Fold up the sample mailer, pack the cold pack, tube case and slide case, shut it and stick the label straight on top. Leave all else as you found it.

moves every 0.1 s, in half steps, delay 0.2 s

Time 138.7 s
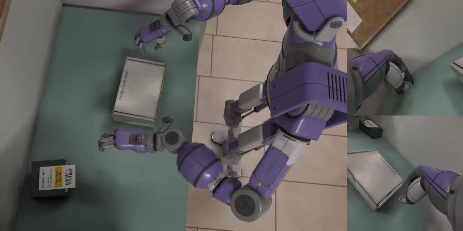C570 R498806427496600499402496482027t515526625i521568626m504568626r487568622e578785476 L465809337434575497575565496039t515481624i521427626m504427626r488426622e569770289

Rt500504500 L487504477500496509500
Rt500503499i500496499m500498499
Rt501512496i500492497m500496498
Rt500501500i501500500m500499500
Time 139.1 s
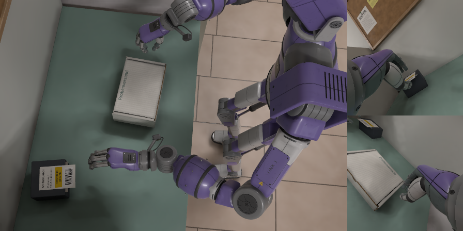C570 R498806427496600499402496482013t515533625i521560626m504561626r487561622e578785476 L459810326424565493565576499037t515479624i521427626m504427625r488427622e572774292

Ri500502501
B500502500
B501509500
B502516501
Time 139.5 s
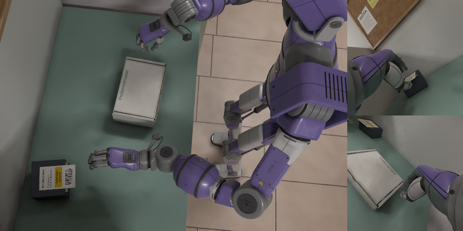C570 R498806427496600499402496482009t515536624i521559625m504559625r487560622e578784476 L459810326424565493565576499037t515479624i521427626m504427625r488427622e572774292

B502520501
B501517501
B500509500
hold
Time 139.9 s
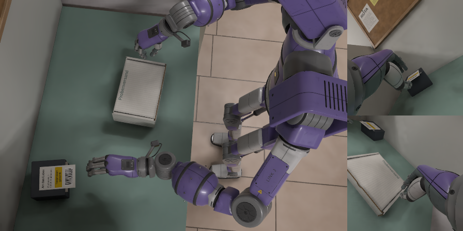C570 R496806420496600499402496482010t515535624i521559626m504559625r487560622e577784471 L457811319424565493565576500037t515479624i521427626m504427625r488427622e571774286

hold
hold
hold
L501502498
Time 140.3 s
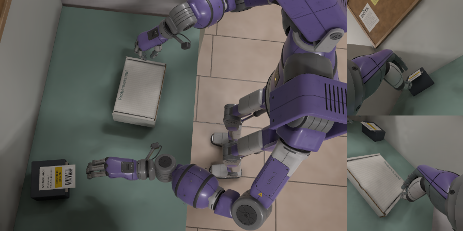C570 R496806419496600499402496482010t515535624i521559626m504559625r487560622e576784469 L458810318424565493565576499037t515479624i521427626m504427625r488427622e571774284

hold
hold
hold
hold
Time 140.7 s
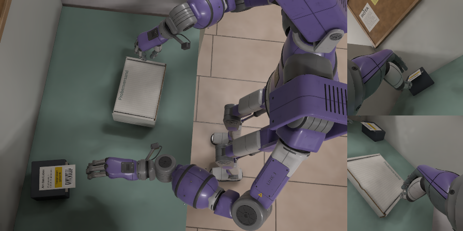C570 R496806419496600499402496482010t515535624i521559626m504559625r487560622e576785469 L458810318424565493565576499037t515479624i521427626m504427625r488427622e571774284

L473524495500500513500e477512526
L448546491497500528500e453526559
L444552495496502529500e449532577
L468530501498502517500e468522553
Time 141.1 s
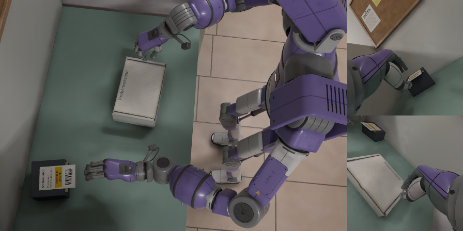C570 R497806419496600499402496482010t515535624i521559626m504559625r487560622e576784469 L454814317420559492560580499037t515479624i521427626m504427625r488427622e569775286

L490512502
hold
hold
L481504497500500504500t500497500i500504500m500503500r500504500
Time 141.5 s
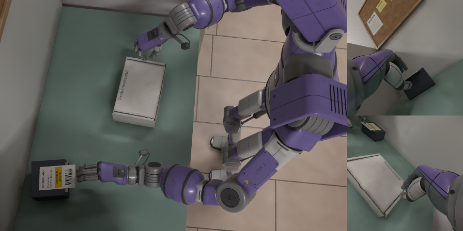C570 R496806419496600499402496482010t515535624i521559626m504559625r487560622e576784469 L448819317414550492551586498038t515479624i521427626m504427625r488427622e562779297

L464506495500500509500t500491500i500509500m500509500r500505500
L453506496t500496500i500503500m500501500r500506500
L456504497t501484497i500509498m500504499r500506500
L471500499t500498500i500504500m500504500
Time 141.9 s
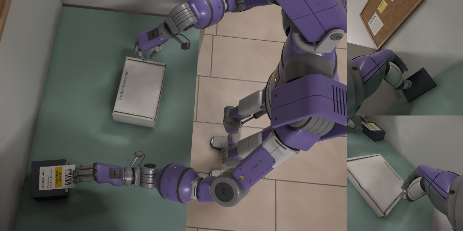C570 R496806419496600499402496482010t515535624i521559626m504559625r487560622e577784469 L443819316412547492547588497027t515474624i521432626m504432625r488430622e558779300

L489500499t500498500m500505500r500504500
Lm500504500
Lt501488497i500507498m500503499
Lt500500501i500501500m500501500
